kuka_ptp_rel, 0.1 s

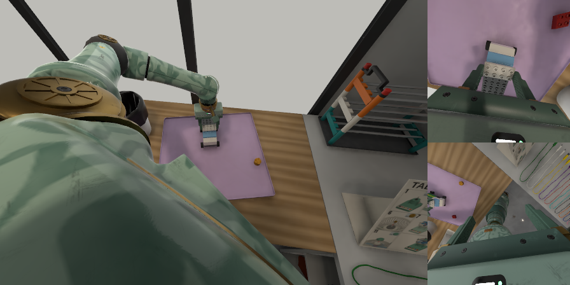R joints 128 34 -97 105 -98 116 -148, 391 -130 521, 0 0 -100, 0 -100 0, 110. L joints 65 70 -92 99 95 -74 106, 388 407 125, 0 0 -100, -79 61 0, 63. Torso joints 419. Base. Head 47 56. Camera 89 52 684, 38 41 -83, 73 -68 0

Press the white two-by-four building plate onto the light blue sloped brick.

R: PTP_REL {A1 -0.01, A2 -0.03, A3 -0.01, A4 -0.05, A5 -0.01, A6 0.00, A7 -0.02}
L: PTP_REL {A1 -0.46, A2 -0.50, A3 -0.04, A4 -0.95, A5 -0.27, A6 0.67, A7 -0.58}
L: GRIP(51.8)
